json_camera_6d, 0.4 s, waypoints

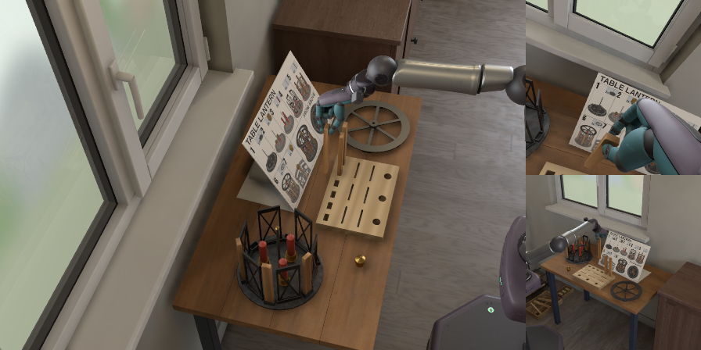R 174 -128 1826, -9 79 60, -91 -31 27, 1, tips 15 33 124, 16 55 125, 7 44 64, -10 41 57, -22 41 51. Base. Camera 1631, -5 -64 -77
{"arm": {"position": [0.174, -0.128, 1.826], "rotation": [-0.401, 0.524, -0.751, -0.911, -0.312, 0.270], "gripper": 0.001, "thumb": [0.015, 0.033, 0.124], "index": [0.016, 0.055, 0.125], "middle": [0.007, 0.044, 0.064], "ring": [-0.010, 0.041, 0.057], "little": [-0.022, 0.041, 0.051]}, "base": [0.000, 0.000, 0.000]}

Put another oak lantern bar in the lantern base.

{"arm": {"position": [0.084, -0.116, 1.724], "rotation": [-0.540, 0.475, -0.695, -0.832, -0.426, 0.356], "gripper": 0.000, "thumb": [0.017, 0.044, 0.121], "index": [0.018, 0.045, 0.122], "middle": [0.007, 0.045, 0.063], "ring": [-0.010, 0.041, 0.057], "little": [-0.022, 0.042, 0.051]}, "base": [0.000, 0.000, 0.000]}
